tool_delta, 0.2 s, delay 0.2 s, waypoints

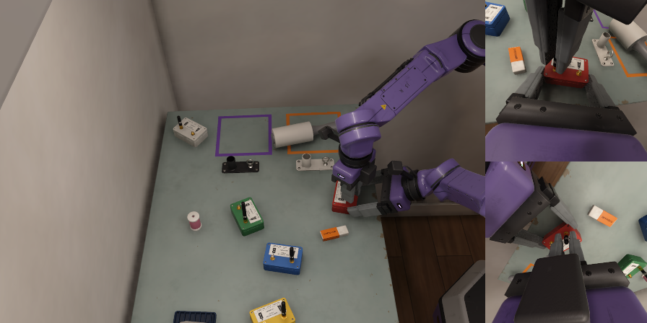R 168 955 705, 1 100 -1, -66 0 -75, 15. L 187 993 721, -83 51 22, 26 0 97, 79. Base. Camera 1815, -6 76 65, 100 8 0

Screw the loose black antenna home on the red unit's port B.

R500500500500500383500 L500500500499500500490 B500500500
